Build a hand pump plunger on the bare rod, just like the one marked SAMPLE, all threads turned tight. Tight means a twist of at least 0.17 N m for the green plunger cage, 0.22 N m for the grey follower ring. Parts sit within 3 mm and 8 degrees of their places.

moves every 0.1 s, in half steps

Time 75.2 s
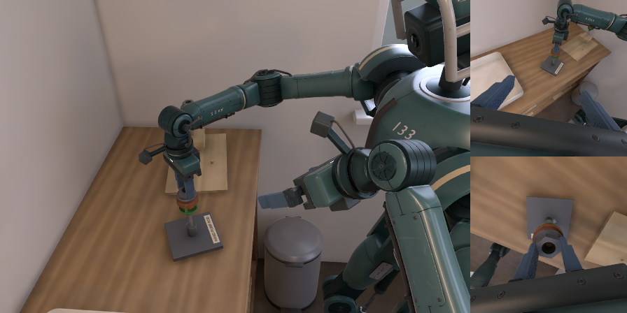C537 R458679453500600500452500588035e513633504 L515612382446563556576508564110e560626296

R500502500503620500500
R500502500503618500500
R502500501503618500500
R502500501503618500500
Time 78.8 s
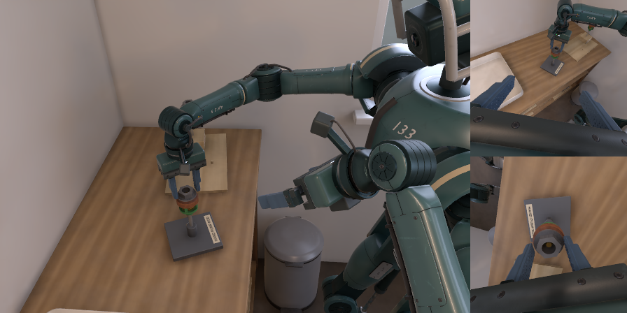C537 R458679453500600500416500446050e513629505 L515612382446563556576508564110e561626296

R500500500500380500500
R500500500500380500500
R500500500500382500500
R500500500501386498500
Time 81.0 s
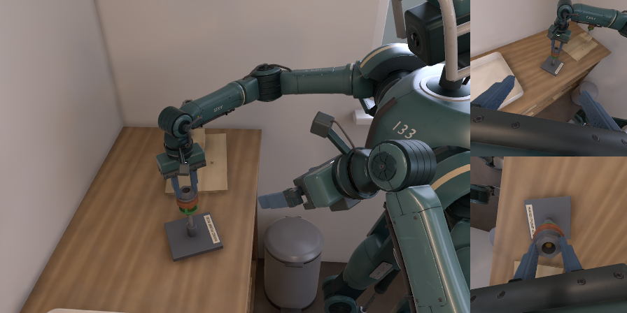C537 R458679453500600500406500466035e513629505 L515612382446563556576508564110e561626296

R500500500502618501500
R500500500502618501500
R500500500502618501500
R500500500502620501500
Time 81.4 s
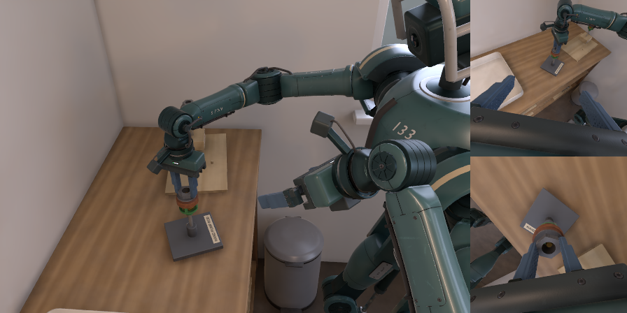C537 R458679453500600499413500549035e513631504 L515612382446563556576508564110e561626296

R500500500502618501500
R500500500502620501500
R500500500503620500500
R500500500503618500500
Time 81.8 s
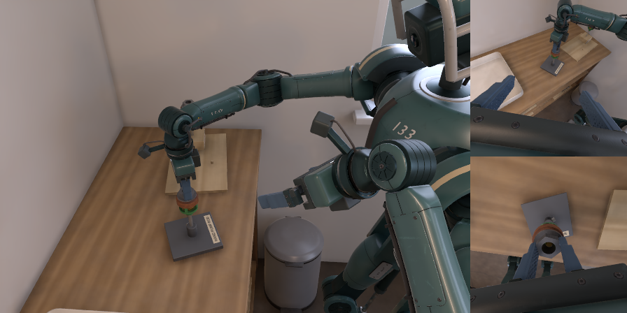C537 R458679453500600499481501598035e513633504 L515612382446563556576508564110e561626296

R500500500502620501500e502516494
R500500500502620501500
R500500500503620500500
R500500500503620500500
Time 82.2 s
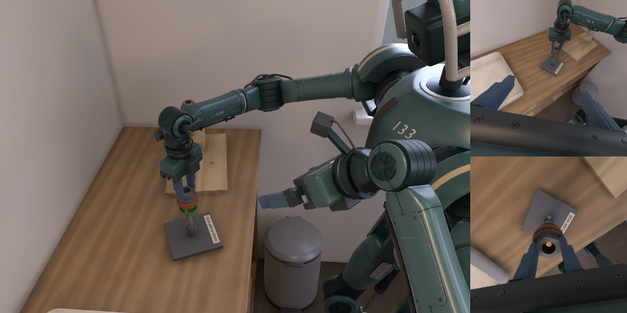C537 R458679453500600499563501578035e514636503 L515612382446563556576508564110e561626296

R500500500503620500500
R500500500503618500500
R500500500502616501500
R500500500502590501500
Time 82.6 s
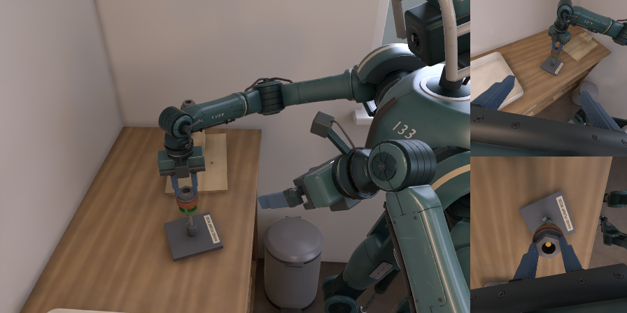C537 R458679453500600500600500505035e514638502 L515612382446563556576508564110e561626296

R500500500500562500515
R500500500500532500500
hold
hold
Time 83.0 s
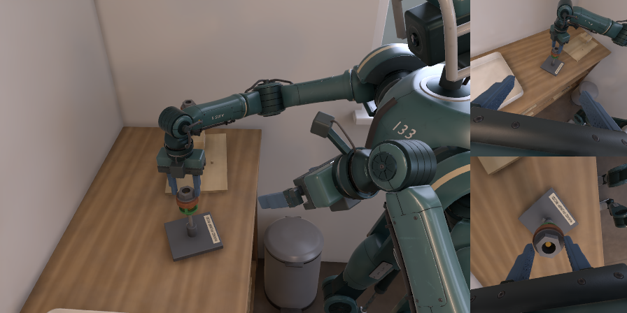C537 R458679453500600500599500485050e514639502 L515612382446563556576508564110e561626296

hold
R500500500500500500500
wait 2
R500500500500468500500
R500500500500434500500
R500500500500408500500
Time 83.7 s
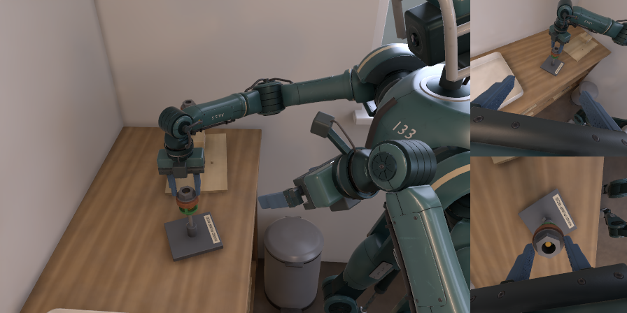C537 R458679453500600500600500508050e514638502 L515612382446563556576508564110e561626296

R500500500500392500500
R500500500500384500500
R500498500500380500500
R500500500498380499500
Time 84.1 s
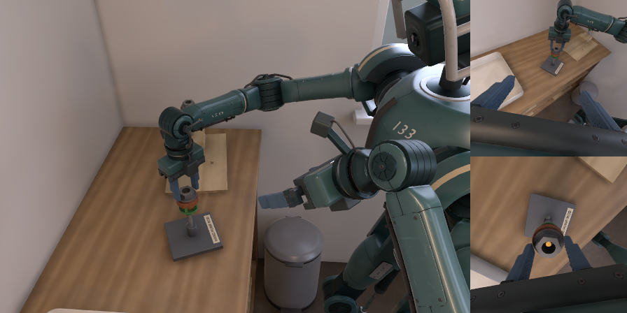C537 R458679453500600500563500578050e514635503 L515612382446563556576508564110e561626296

R500500500500380497500
R500500500500382500500e499494502
R500500500500380500500
R500500500500380500500
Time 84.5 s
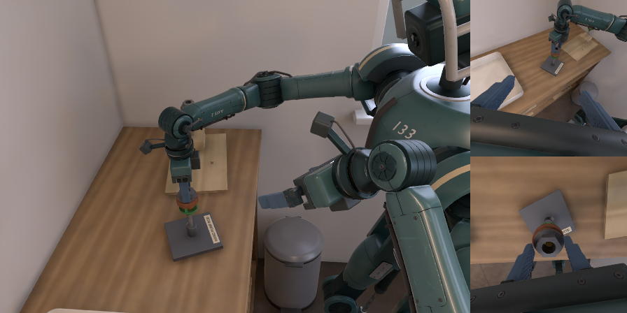C537 R458679453500600500481500598050e513633504 L515612382446563556576508564110e561626296

R500498500498382499500
R500500500498382499500
R500500500500380500500
R500500500500380500500
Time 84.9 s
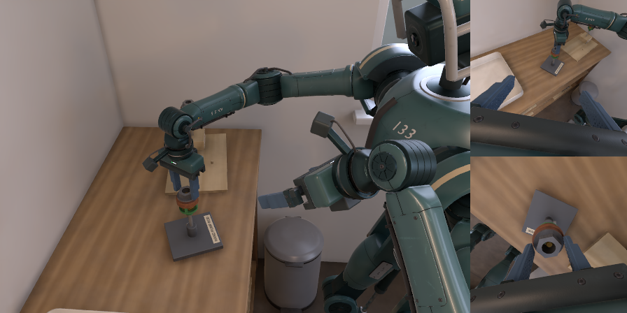C537 R458679453500600500413500549050e513631504 L515612382446563556576508564110e561626296

R500500500498380499500
R499500502498382499500
R500500500500382500500
R500500500500382500500
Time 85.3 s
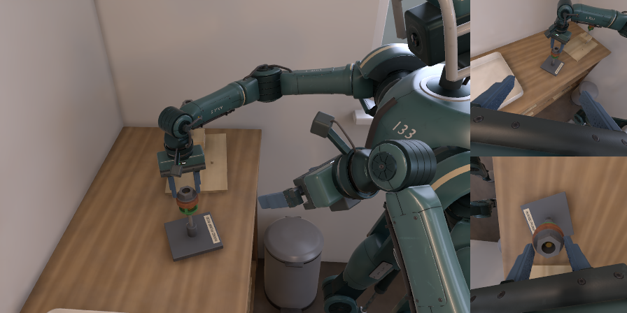C537 R458679453500600500406500465050e513629505 L515612382446563556576508564110e561626296

R500500500500380500500
R500498500498380499500
R500500500500380497500
R500500500500382500500
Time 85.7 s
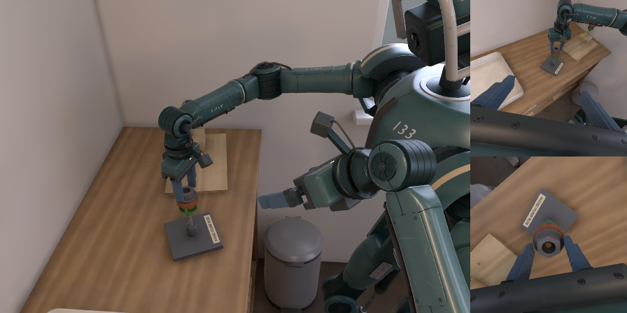C537 R458679453500600500466500406050e513627505 L515612382446563556576508564110e561626296

R501500498500386500500
R500500500500410500500
R498500499500438500477
R500500500500468500500
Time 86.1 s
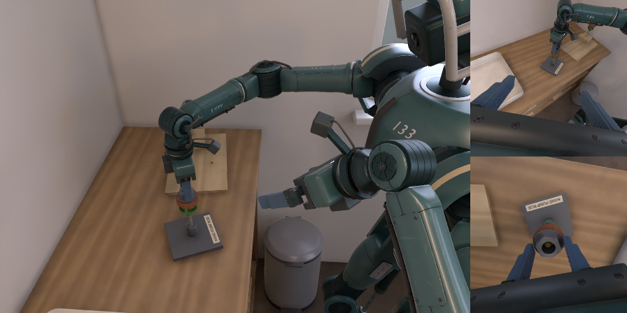C537 R458679453500600500532500405044e512626505 L515612382446563556576508564110e561626296

R500500500500488500500
hold
hold
hold
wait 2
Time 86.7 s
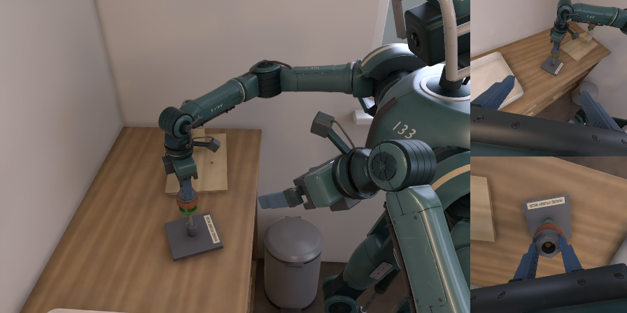C537 R458679453500600500537500407035e513626505 L515612382446563556576508564110e561626296

R500500500500530500500e500510497
R500500500500562500500
R500500500500588500500
R500500500500602500500
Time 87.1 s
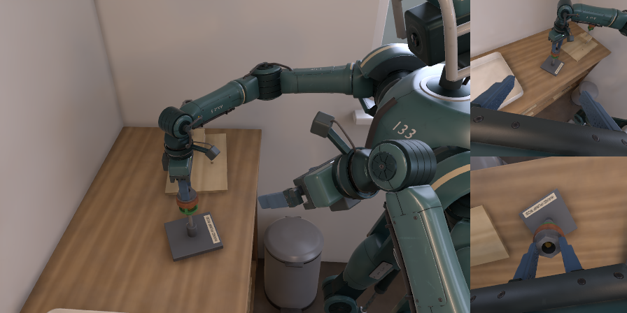C537 R458679453500600500490500401035e513628505 L515612382446563556576508564110e561626296

R500500500500610500500
R500500500502612501500
R500500500502610501500
R500500500502612501500
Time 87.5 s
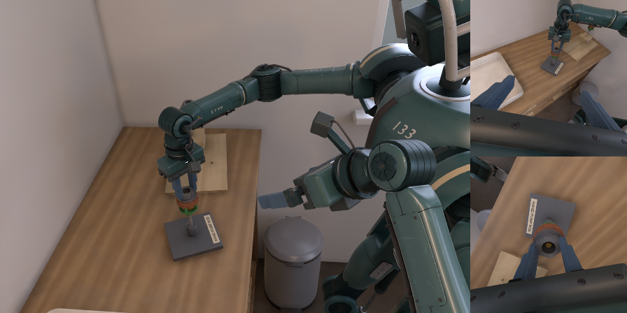C537 R458679453500600500428500431035e513629505 L515612382446563556576508564110e561626296

R500500500500612500500
R500500500502612501500
R500500500502610501500
R500500500500612500500
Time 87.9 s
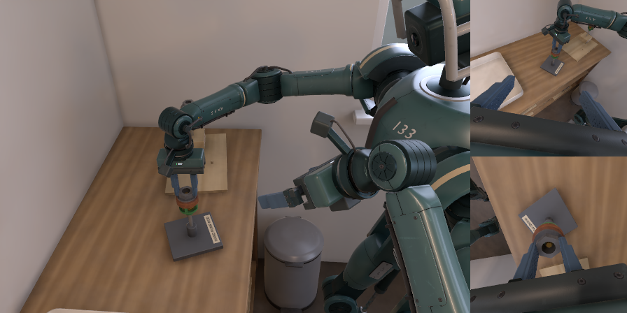C537 R458679453500600500401500515035e513630505 L515612382446563556576508564110e561626296

R500500500500612500500
R500500500502612501500
R500500500502610501500
R500500500502612501500
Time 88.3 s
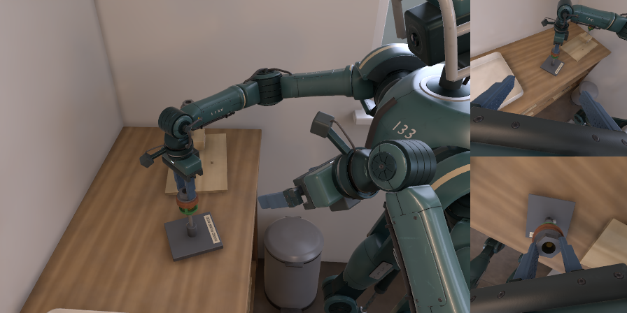C537 R458679453500600500443500582035e513632504 L515612382446563556576508564110e561626296

R500500500502612501500
R500500500502610501500
R500500500502612501500
R500500500502612501500e501516493
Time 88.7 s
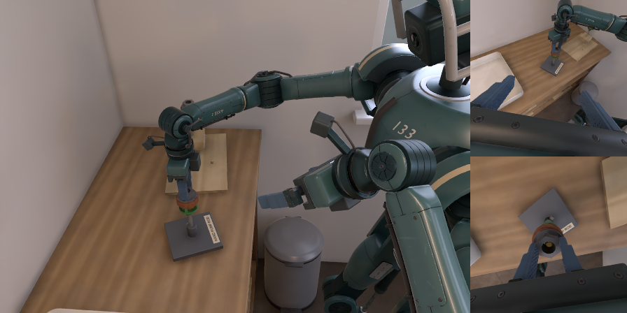C537 R458679453500600499521501598035e513634504 L515612382446563556576508564110e561626296

R500500500503610500500
R500500500503606500500
R500500500503586500500
R500500500503558500515
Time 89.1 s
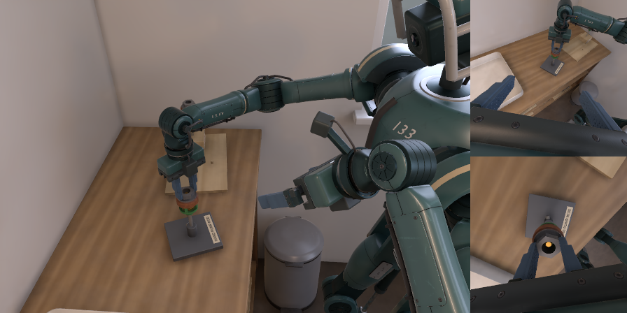C537 R458679453500600500578501563035e514636503 L515612382446563556576508564110e561626296

R500500500501530498500
hold
R500500500500502500500
hold
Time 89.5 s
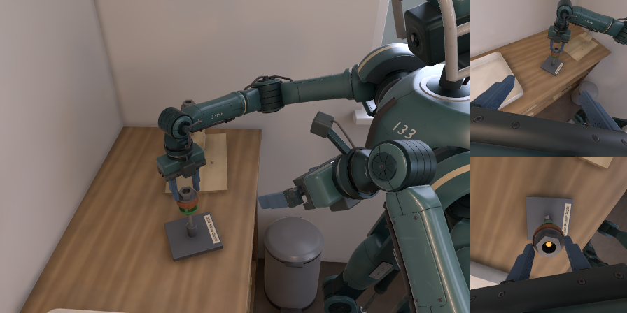C537 R458679453500600500583500556050e514637502 L515612382446563556576508564110e561626296

hold
R500500500500470500500
R500500500500436500500
R500500500500410500500
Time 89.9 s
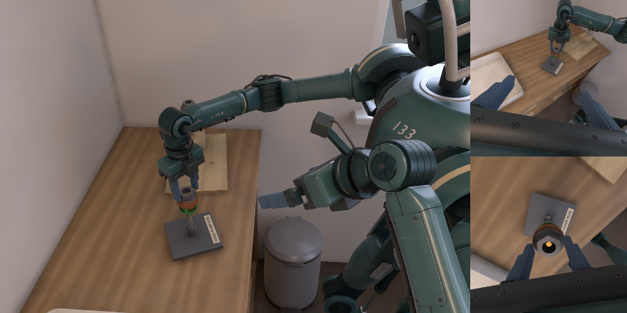C537 R458679453500600500562500578050e514636503 L515612382446563556576508564110e561626296

R500500500500396500500
R500500500500388500500
R500500500500386500500
R500500500500386500500
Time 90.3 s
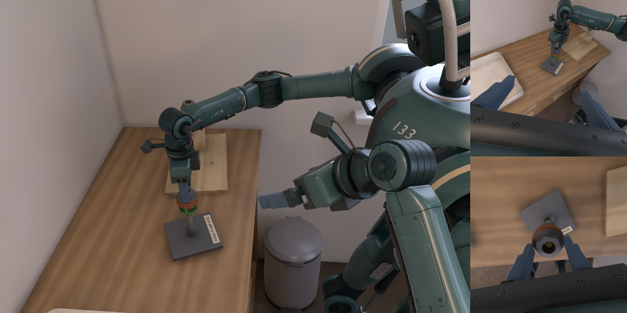C537 R458679453500600500486500599050e513633504 L515612382446563556576508564110e561626296

R500500500498388499500
R500498500498386499500
R500498500500386500500
R500500500500386500500
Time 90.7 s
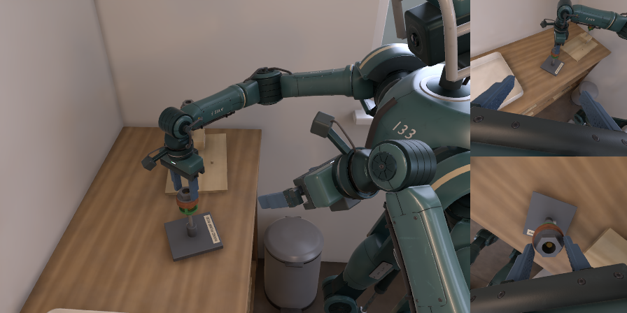C537 R458679453500600500418500557050e513631504 L515612382446563556576508564110e561626296

R500500500500386500500
R499500502500388500500
R500500500500386500500
R500500500500386497500
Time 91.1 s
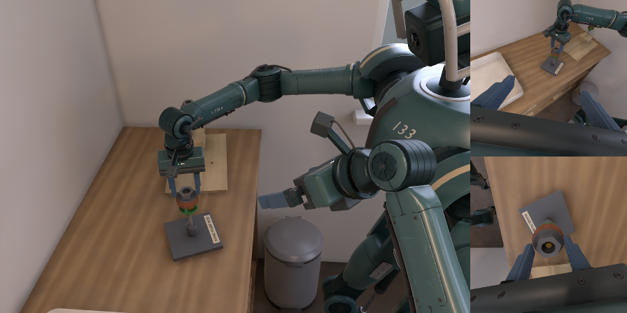C537 R458679453499600500403499477050e513629505 L515612382446563556576508564110e561626296

R500500500500386497500
R500500500500386500500e498500499
R500500500500386500500
R500500500498386499500
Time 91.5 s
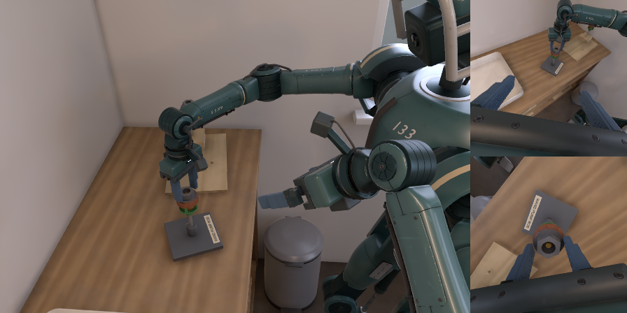C537 R458679453500600500451500413050e513629505 L515612382446563556576508564110e561626296

R500500500498392499500
R500500500500412500500
R500500500500440500477
R500500500500470500500
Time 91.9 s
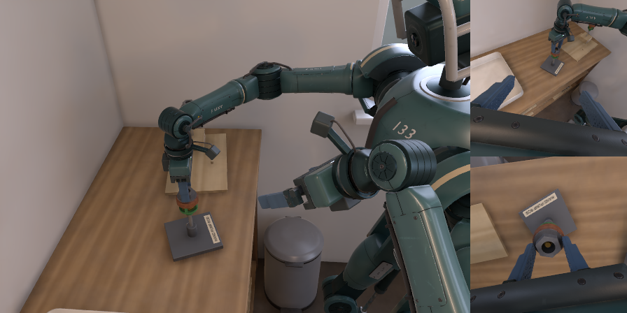C537 R458679453500600500505500400041e513627505 L515612382446563556576508564110e561626296

hold
hold
R500500500500500500500
hold
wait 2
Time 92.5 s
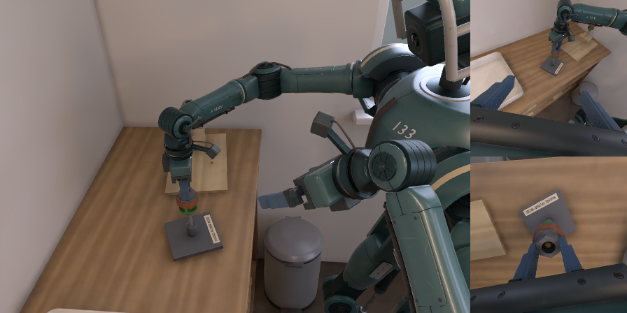C537 R458679453500600500507500400035e513627505 L515612382446563556576508564110e561626296

R500500500500530500500
R500500500500562500500
R500500500500586500500
R500500500502602501500
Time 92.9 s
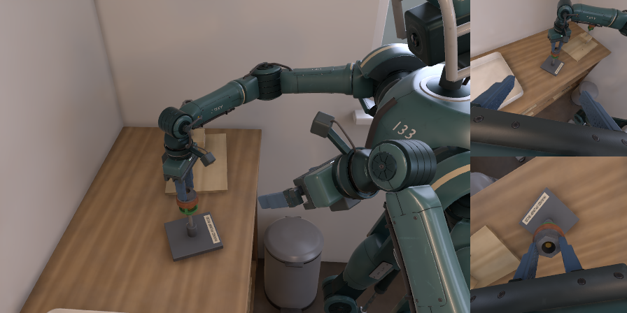C537 R458679453500600500460500408035e513628505 L515612382446563556576508564110e561626296

R500500500502610501500
R500500500502610501500
R500500500502610501500
R500500500502612501500
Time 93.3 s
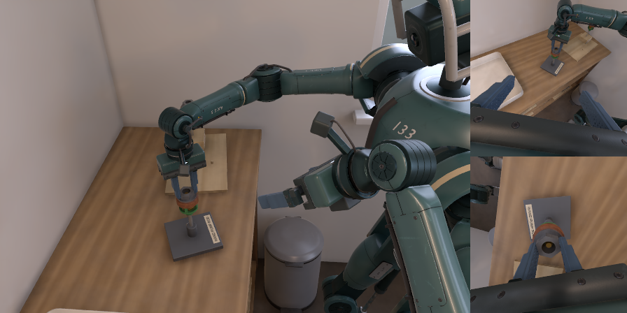C537 R458679453500600500406500465035e513629505 L515612382446563556576508564110e561626296

R500500500502612501500
R500500500500610500500
R500500500500610500500
R500500500502610501500e501514496
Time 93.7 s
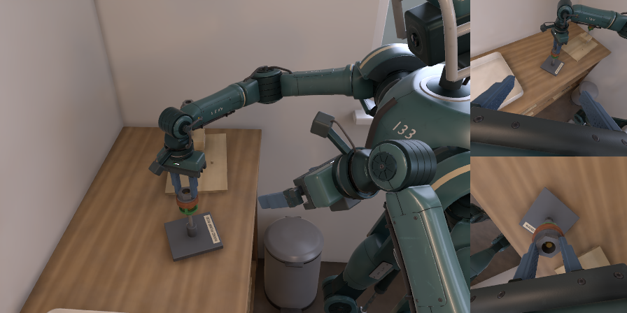C537 R458680453500600500410500544035e513630505 L515612382446563556576508564110e561626296

R498500499502612501500
R498500499502612501500
R500500500502612501500
R500500500502610501500
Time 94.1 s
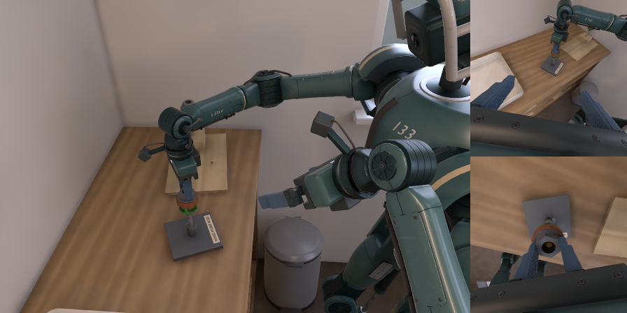C537 R458680453500600500461500592035e513633504 L515612382446563556576508564110e561626296

R500500500502612501500
R500500500502612501500
R500500500502610501500
R500500500502606501500
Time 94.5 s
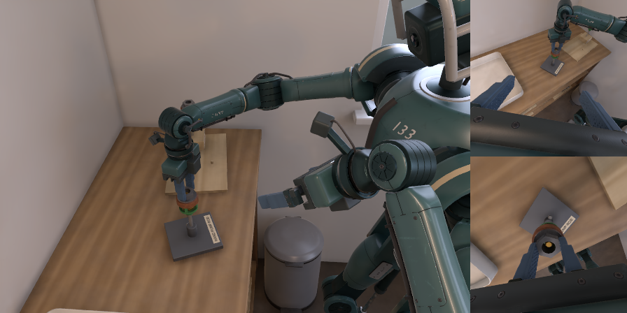C537 R458680453500600499548501588035e514635504 L515612382446563556576508564110e561626296

R500500500503586500500
R500500500503560500500
R500500500502542501500
R500500500500532500500
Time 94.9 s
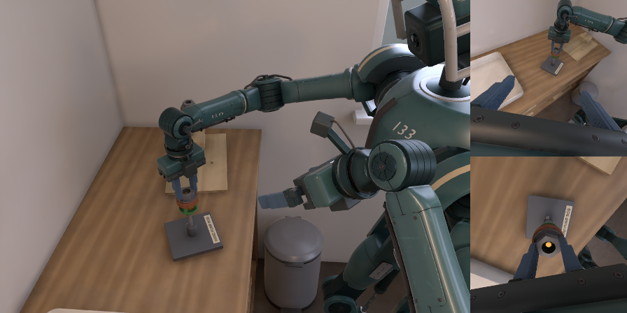C537 R458680453500600500579500561035e514636503 L515612382446563556576508564110e561626296

R500500500500520500500
hold
hold
R500500500500502500518
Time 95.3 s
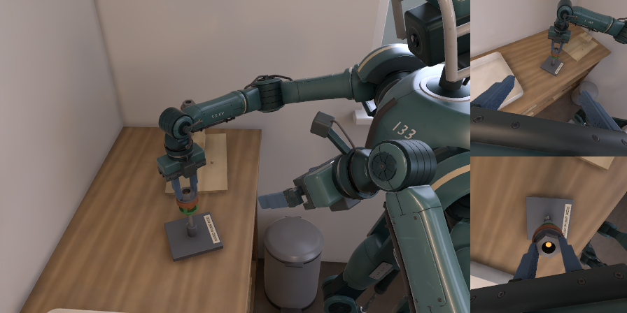C537 R458680453500600500582500557035e514636503 L515612382446563556576508564110e561626296

hold
hold
hold
hold
hold
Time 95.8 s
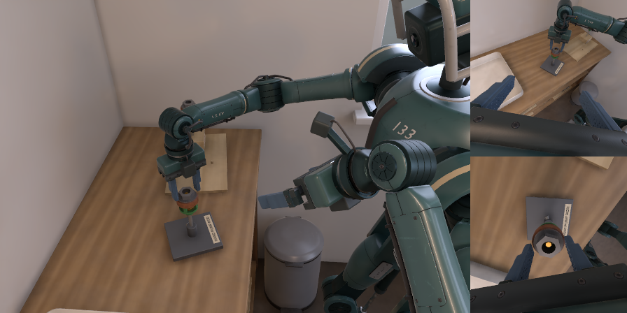C537 R458680453500600500583500556053e514636503 L515612382446563556576508564110e561626296

R503474500
R511448499500500503537
R541440497499500514500
R575452493498500524500e522490569
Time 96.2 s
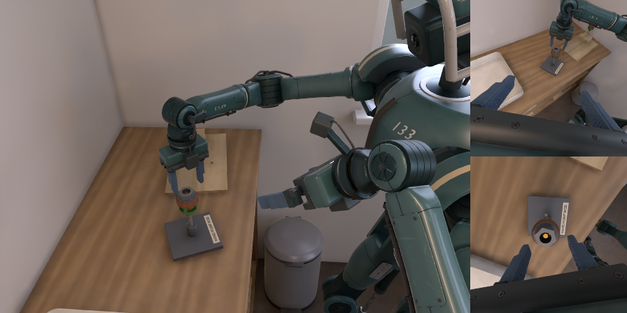C537 R461671453495600499583504556067e514634507 L515612382446563556576508564110e561626296

R596460492498500529500
R606460490498500532500e529484569
R608460489498500532500e525476558
R606460490496500530500e519480541
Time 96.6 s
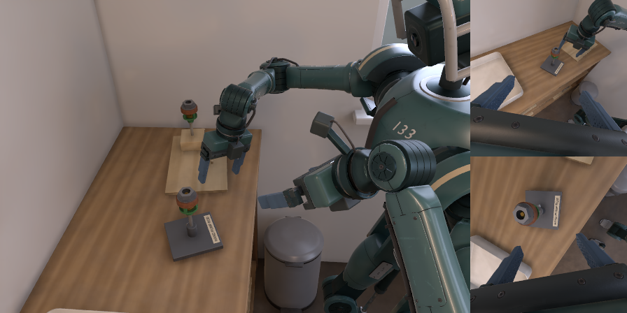C537 R483663451472596498579524556090e520631521 L515612382446563556576508564110e561626296

R586470492497500523500e509480520
R561478495499500517500e503470512
R535488497e499472504
R514496498499500502500
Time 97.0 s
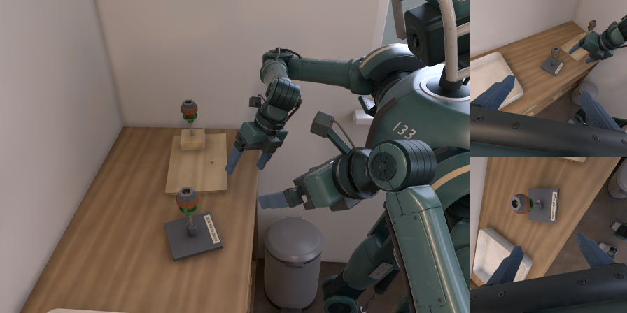C537 R497658450459591497575535556090e522626525 L515612382446563556576509564110e561626296

hold
R500500500500500500500
R500500500
hold
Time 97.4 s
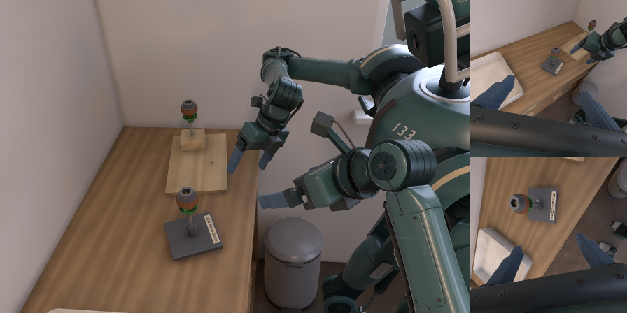C537 R497658450459591497575536555090e522626525 L515612382446563556576508564110e560626296

hold
hold
hold
hold
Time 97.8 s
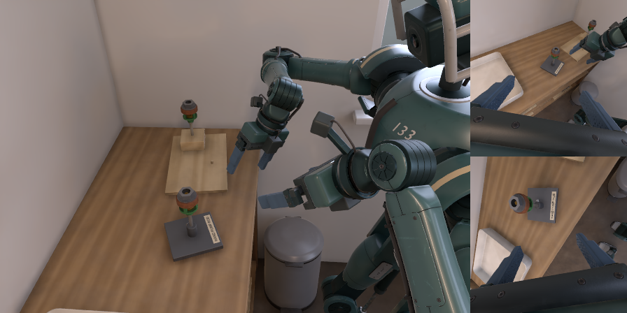C537 R497658450459591497575536555090e522626525 L515612382446563556576508564110e560626296

hold
hold
hold
hold
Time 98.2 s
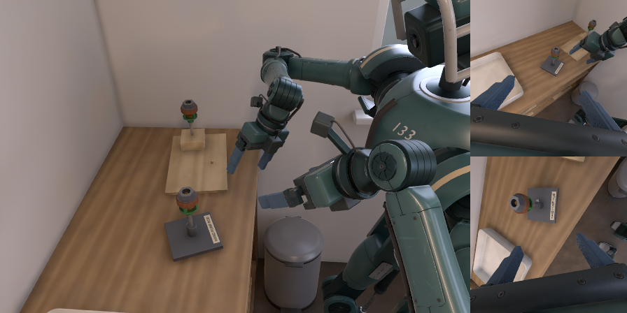C537 R497658450459591497575536555090e522626525 L515612382446563556576508564110e560626296

done
